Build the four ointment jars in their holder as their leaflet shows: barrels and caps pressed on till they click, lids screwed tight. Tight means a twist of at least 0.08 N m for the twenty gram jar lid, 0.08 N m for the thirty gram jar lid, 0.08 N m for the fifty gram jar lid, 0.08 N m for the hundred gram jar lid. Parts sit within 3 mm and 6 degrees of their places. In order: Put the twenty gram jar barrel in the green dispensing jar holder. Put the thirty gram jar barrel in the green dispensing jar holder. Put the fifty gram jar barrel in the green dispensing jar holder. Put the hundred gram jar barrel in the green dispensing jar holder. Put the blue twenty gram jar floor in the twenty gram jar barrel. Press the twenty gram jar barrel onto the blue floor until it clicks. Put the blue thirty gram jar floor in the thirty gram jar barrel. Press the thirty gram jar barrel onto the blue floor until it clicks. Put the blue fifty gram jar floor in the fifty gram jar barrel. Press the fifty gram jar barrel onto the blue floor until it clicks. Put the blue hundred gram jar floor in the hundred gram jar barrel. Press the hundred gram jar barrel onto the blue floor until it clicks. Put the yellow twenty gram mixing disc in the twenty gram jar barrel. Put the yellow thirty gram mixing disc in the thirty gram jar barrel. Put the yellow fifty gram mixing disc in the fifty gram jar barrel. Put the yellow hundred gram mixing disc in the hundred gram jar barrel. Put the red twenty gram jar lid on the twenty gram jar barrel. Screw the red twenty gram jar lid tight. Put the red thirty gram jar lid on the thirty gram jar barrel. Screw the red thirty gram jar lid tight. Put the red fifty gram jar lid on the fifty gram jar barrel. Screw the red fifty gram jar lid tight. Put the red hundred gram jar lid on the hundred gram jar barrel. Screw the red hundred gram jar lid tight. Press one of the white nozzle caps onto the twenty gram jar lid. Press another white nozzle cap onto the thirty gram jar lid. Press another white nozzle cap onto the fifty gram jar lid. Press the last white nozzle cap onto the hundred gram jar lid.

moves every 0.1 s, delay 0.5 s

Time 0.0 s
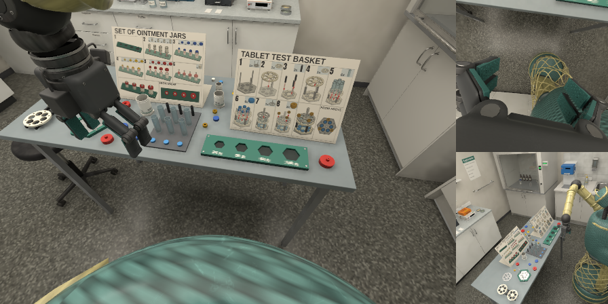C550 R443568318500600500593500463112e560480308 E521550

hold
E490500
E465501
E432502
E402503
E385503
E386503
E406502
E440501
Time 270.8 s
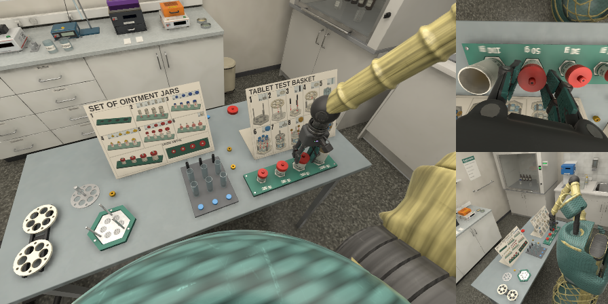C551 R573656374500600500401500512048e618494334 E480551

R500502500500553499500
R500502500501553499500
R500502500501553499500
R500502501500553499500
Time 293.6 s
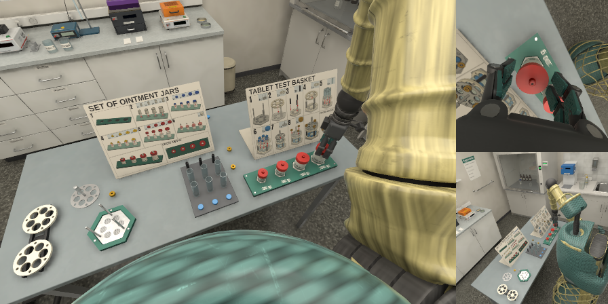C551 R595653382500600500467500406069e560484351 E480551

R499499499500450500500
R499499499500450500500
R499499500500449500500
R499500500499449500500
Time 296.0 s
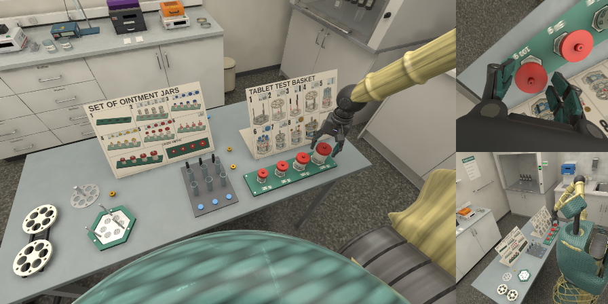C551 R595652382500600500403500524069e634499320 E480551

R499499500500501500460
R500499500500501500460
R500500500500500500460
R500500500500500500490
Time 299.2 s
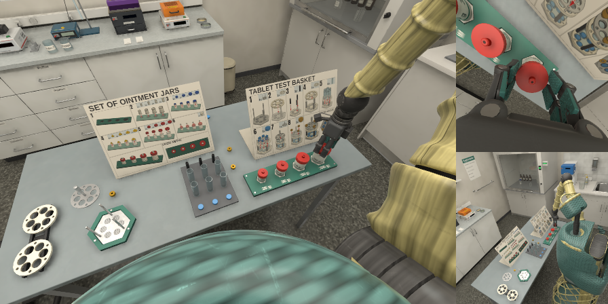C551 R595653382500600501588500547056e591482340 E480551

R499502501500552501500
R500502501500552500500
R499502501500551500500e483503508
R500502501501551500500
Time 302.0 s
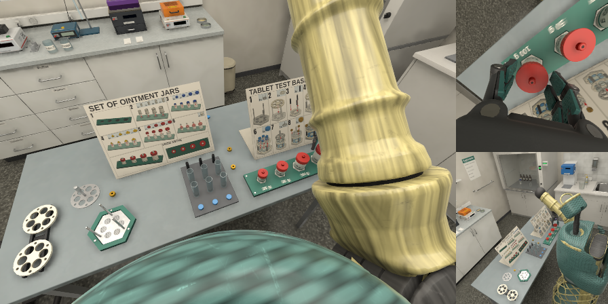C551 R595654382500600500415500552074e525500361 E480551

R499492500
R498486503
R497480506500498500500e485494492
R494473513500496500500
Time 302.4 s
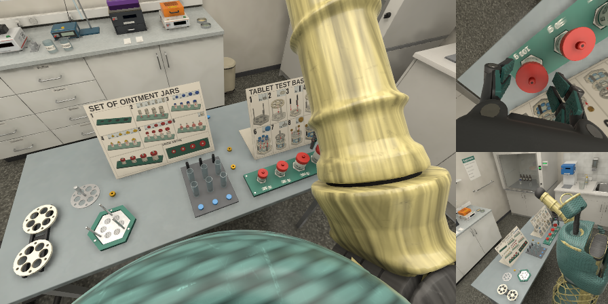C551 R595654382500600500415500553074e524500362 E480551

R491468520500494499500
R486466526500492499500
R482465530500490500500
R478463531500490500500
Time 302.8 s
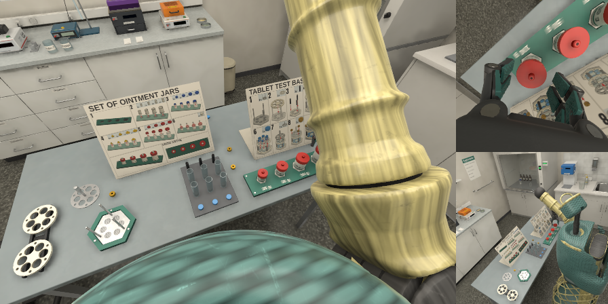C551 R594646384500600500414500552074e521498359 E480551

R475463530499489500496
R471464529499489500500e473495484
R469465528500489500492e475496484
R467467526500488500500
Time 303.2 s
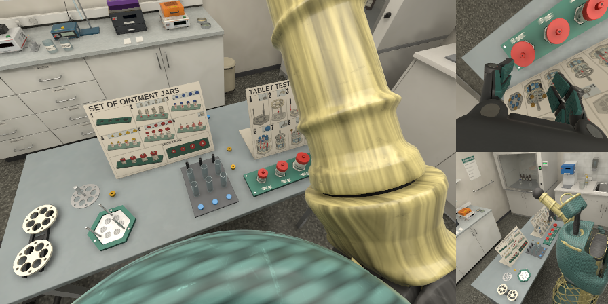C551 R588633394501600500409501542074e510494353 E480551

R466468525500488500495
R463469525500488500500
R460473524500487500494
R457478523500487500500e495489485
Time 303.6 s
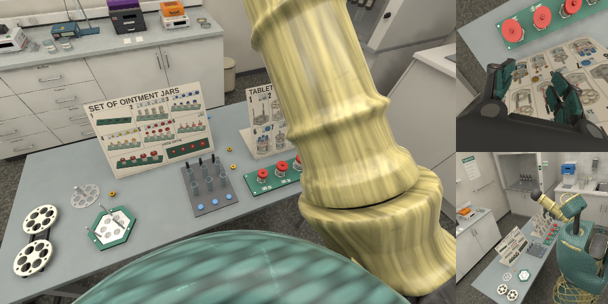C551 R575615409501600500403501524066e498491345 E480551

R455483523500487500494e500487487
R454489521499487500500e504488491
R452494521499487500495e500494494
R450500521500487500500e500498497
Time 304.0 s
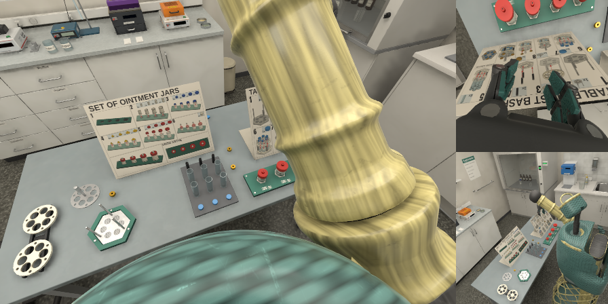C551 R558603420502600500400502504055e490489338 E480551

R449504520500487500495e502499500
R450506519500486500500
R451509518500486500497e495508505
R450512517499487500500e495511507
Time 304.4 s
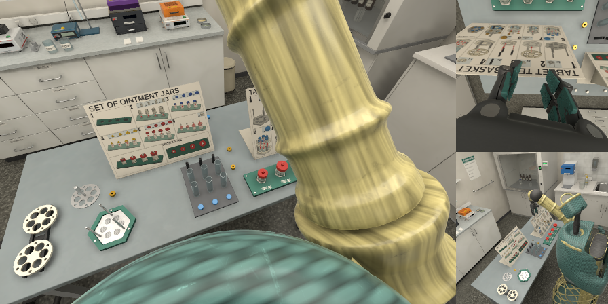C551 R539598428503600499401503487044e489485334 E480551

R450512517499487500500e497511508
R450513516500486501500e495513509
R450514515500486501500e498512511
R449514514500487500500e501512513
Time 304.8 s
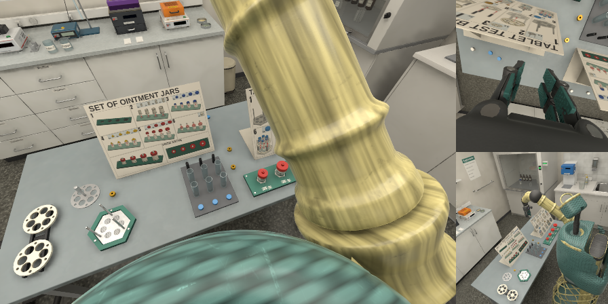C551 R517601437505600499406504466035e488487335 E480551

R450516513500487500500
R450518511499487500500
R450520508499487500500e493521511
R450522504500487501500e497518511
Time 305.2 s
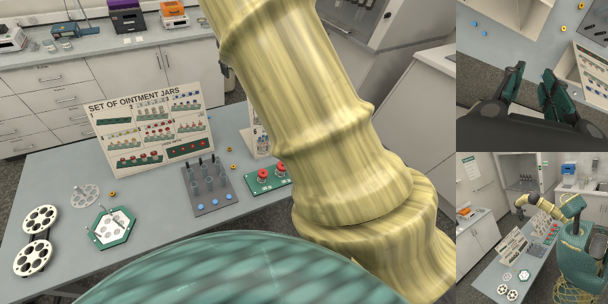C551 R492608445505600499416504445035e486493339 E480551

R453523500500487501500e491520508
R454525496499487500500e492520508
R453527494499488500500e494520508
R454529491500488500500e491521507
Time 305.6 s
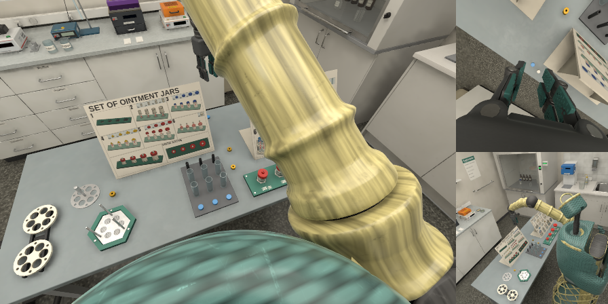C551 R470616449506600498429503430035e483502344 E480551

R457531488500488500500e493520507
R459532487500489501500e492521506
R461534486499489501500e492524507
R463537484499489500500e493525507
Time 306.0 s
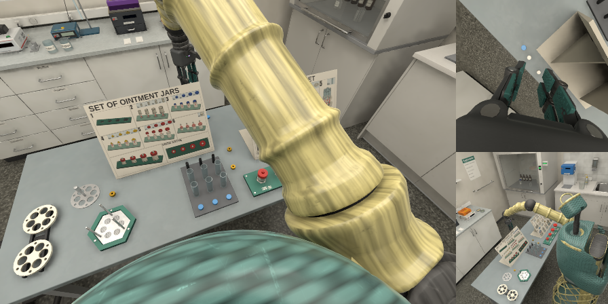C551 R449627448507600498444502417035e479511348 E480551

R467537484499490500500e491526505
R472537485499491501500e495525506
R477535487500492501500e496524507
R485529491500495500500e496520504
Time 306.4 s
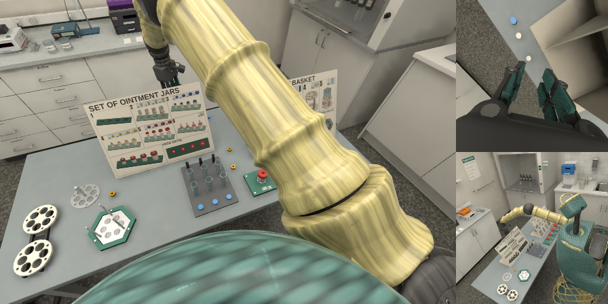C551 R433640443507600498457501410035e475522351 E480551

R491523494500497500500e496516502
R495514497500498501500e497510501
R499508498e499505501
R500502500
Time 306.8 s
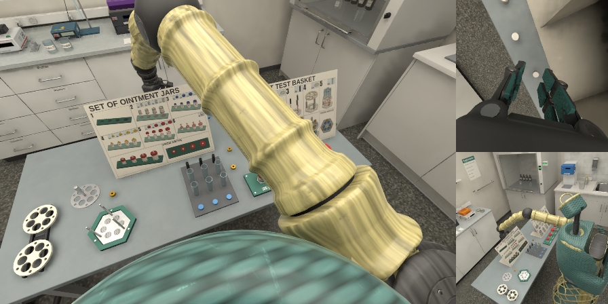C551 R420656437508600498470500404035e472534354 E480551

hold
hold
R500500499
hold
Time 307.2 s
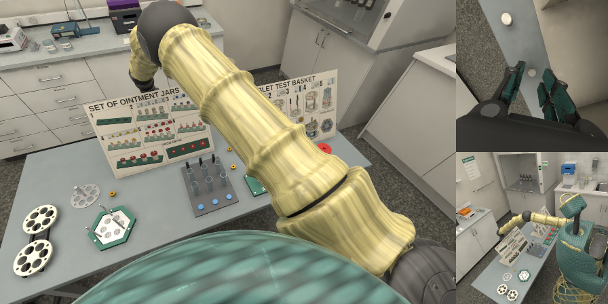C551 R418663435508600498473500404035e471539354 E480551

R501500500
R501500500
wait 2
R500503500
R500507499
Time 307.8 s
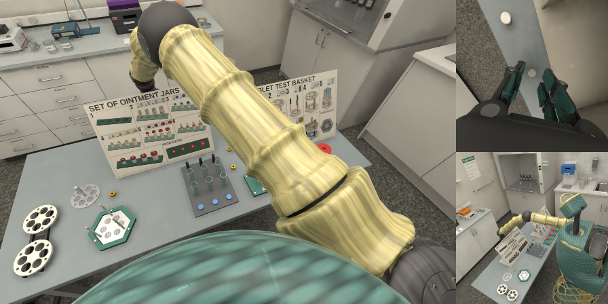C551 R418664435507600498473500404035e471539355 E480551

R500512499
R500514499
R500512499
R499508500
hold
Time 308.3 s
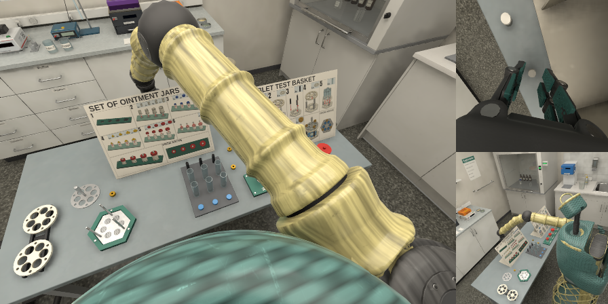C551 R418665435507600498473500404035e471540355 E480551

hold
R500500500500500500464
hold
hold
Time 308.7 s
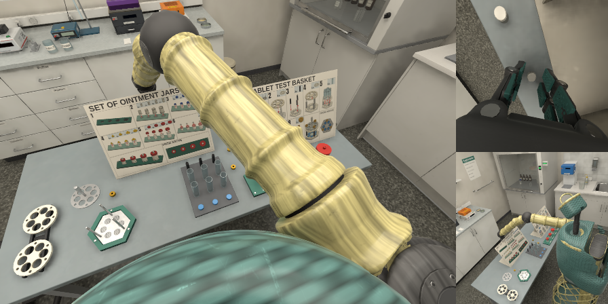C551 R418670435507600498473500404035e470544355 E480551

hold
hold
hold
R500496500
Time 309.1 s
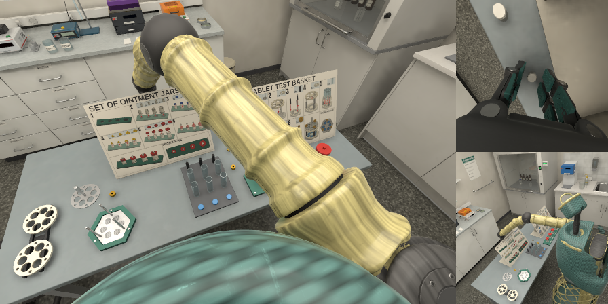C551 R418671435507600498473500404019e470544355 E480551

R501492500
R502484500
R503475501500501500500
R506464504500502500500
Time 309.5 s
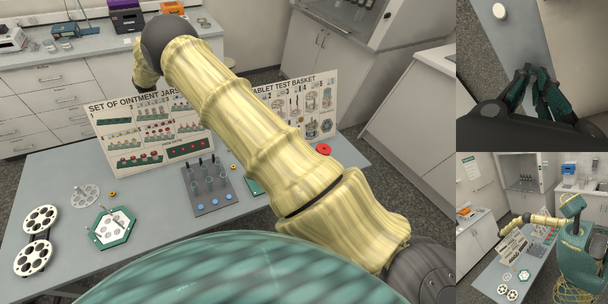C551 R418671435507600498473500404013e470544355 E480551

R509457506500502500500
R513452506500503500500
R515450506500503500500e513467497
R517449506499503499500e517467496
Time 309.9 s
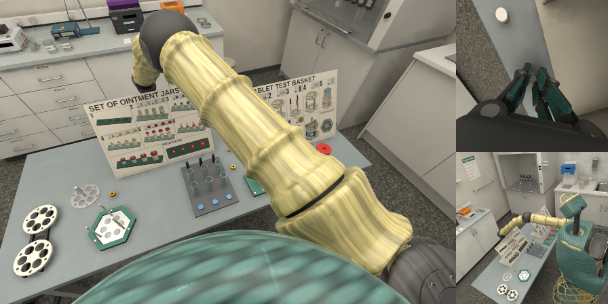C551 R418664435507600498473500404013e471539354 E480551

R519450505499504499500
R521451504499504500500
R522451502500504500500
R525452498500504500500
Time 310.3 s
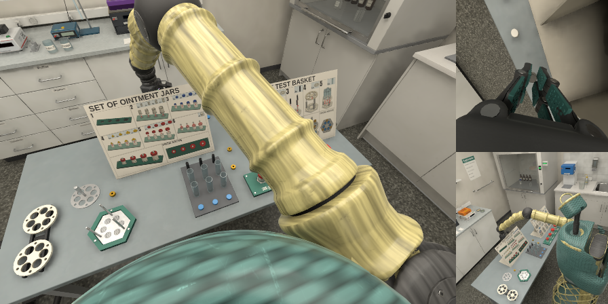C551 R423647437507600498469501405013e475524352 E480551

R527454495499504499500
R530459491499504499500
R533465486499504500500e522463483
R536472480499504500500e523462481
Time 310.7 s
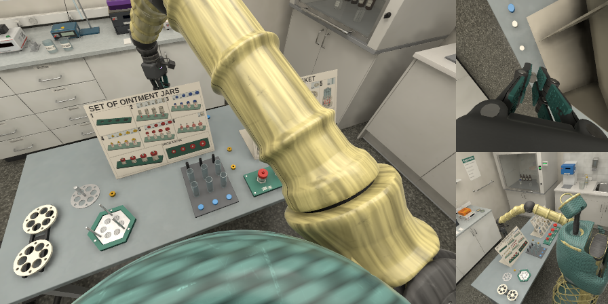C551 R431625439507600498464500407013e482509348 E480551

R538480474500504500500e521464479
R539490470500504499500e520467477
R539498467499505499500
R539505466499505499500
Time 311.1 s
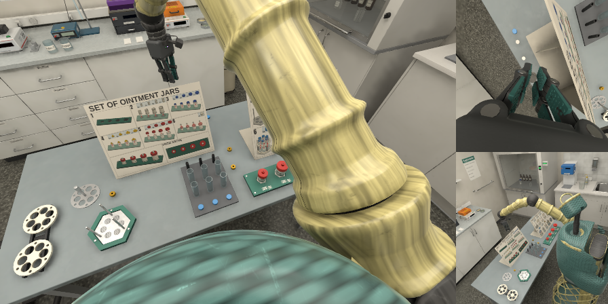C551 R446604435506600497458500409013e491492341 E480551

R539511465499504500500
R539514464499504500500
R538516465499504499500e515484486
R537517465500504499500e515486489
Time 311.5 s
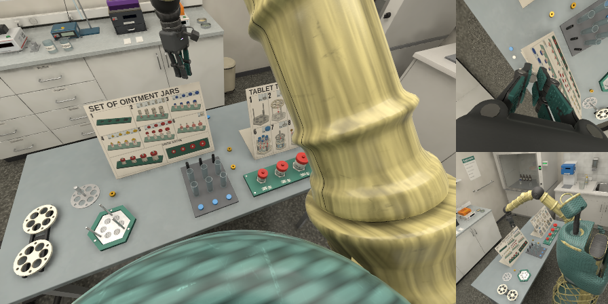C551 R463598423506600497452500412013e500477331 E480551

R536518465500504499500
R536518465499505500500
R536519466499505500500
R536519466500504500500
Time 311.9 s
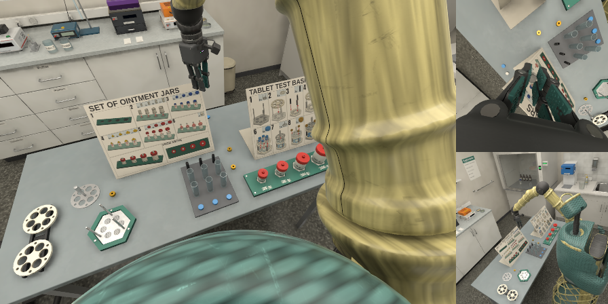C551 R480604407506600496446500416013e506468323 E480551

R536520466500504499500e514494497
R535520466500504499500e515496500
R535521466499504500500
R534523466499503500500
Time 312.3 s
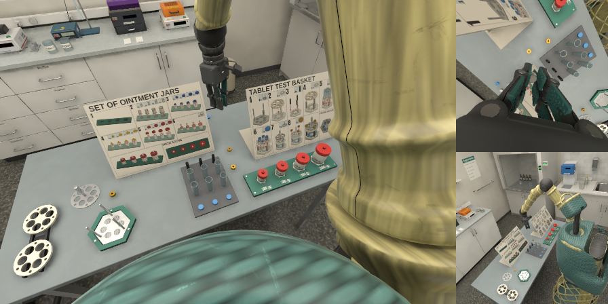C551 R496613392506600496441500420013e512463319 E480551

R534525467500503499500
R532527469500504499500
R530528471500504499500
R527530474500503500500
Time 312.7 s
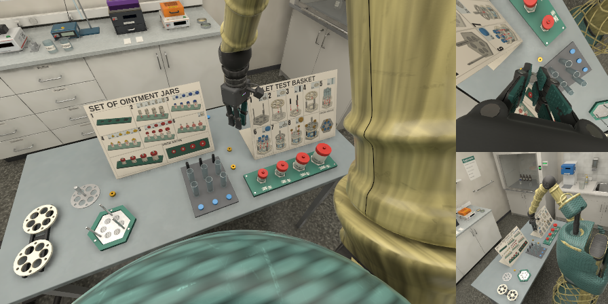C551 R510621379506600496436500423013e519461319 E480551

R523531478500502500500
R516528485500502499500
R509522490
R504514494
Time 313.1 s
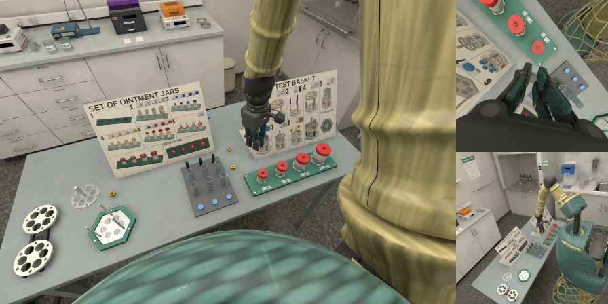C551 R526634363506600495432500427013e524463325 E480551

R502508497500500500500
R501504500
hold
R499501500
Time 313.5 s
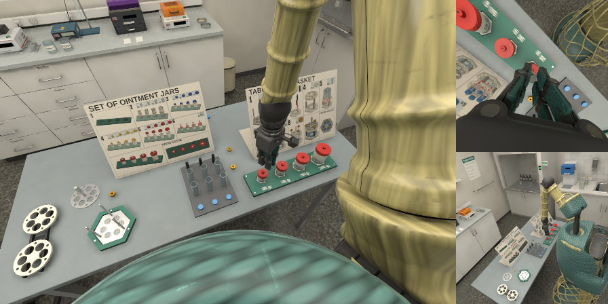C551 R534646356506600495430500429013e527471335 E480551

hold
hold
hold
hold
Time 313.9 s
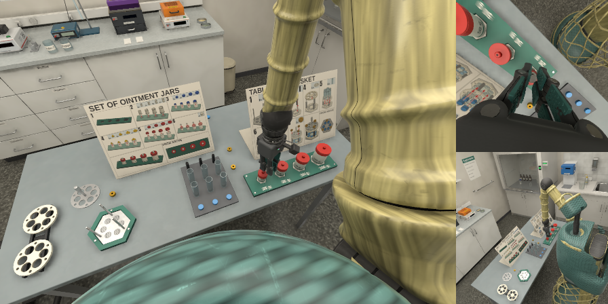C551 R534649355506600495430500429013e527473338 E480551

R499501500500500501500
R498502501
R497503502501500502500
R495503503502501503500
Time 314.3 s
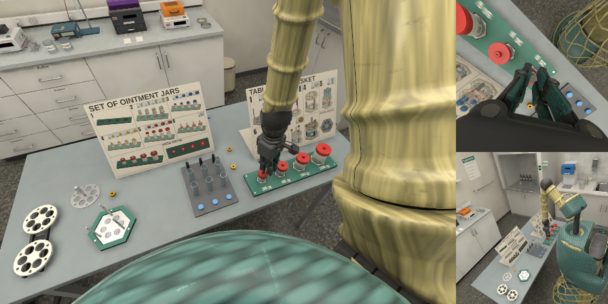C551 R534649355506600495430500429013e527473338 E480551

R495503503502501504500
R496503503502500503500
R497504502502499503500
R497504502
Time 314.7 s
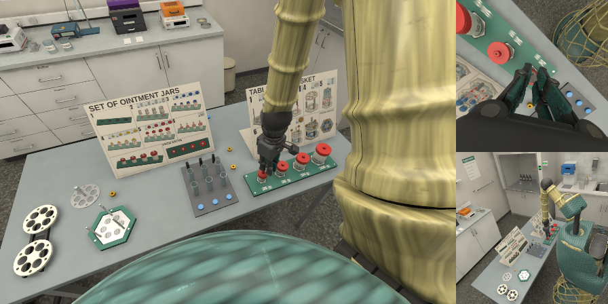C551 R534650356505600495430500429013e529474339 E480551

R498504501
R499503500
R499506499
R500509500
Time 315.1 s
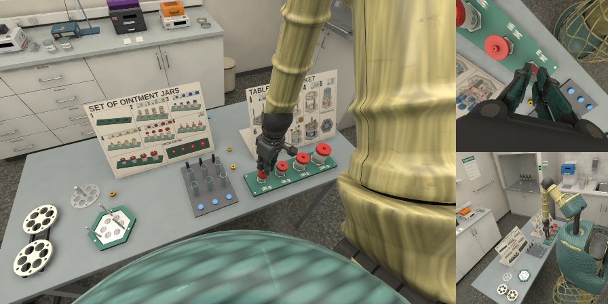C551 R532651357500600498429498429013e535475342 E480551

R500510500
R499509500
R499508500
hold
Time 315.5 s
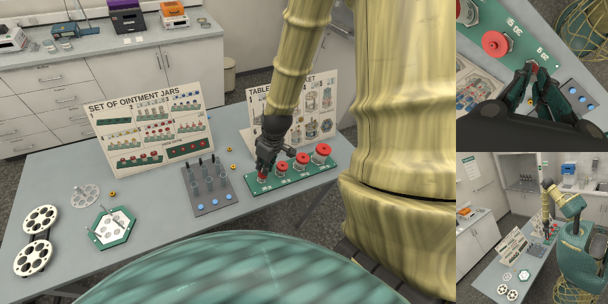C551 R531653357499600498430498429013e536477344 E480551

hold
R499503500
R499499500
R499498500
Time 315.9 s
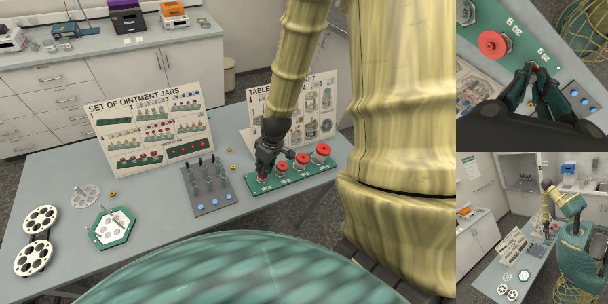C550 R531656358499600499430498429013e535479346 E480551

hold
hold
R499499500500501501521
R499500500
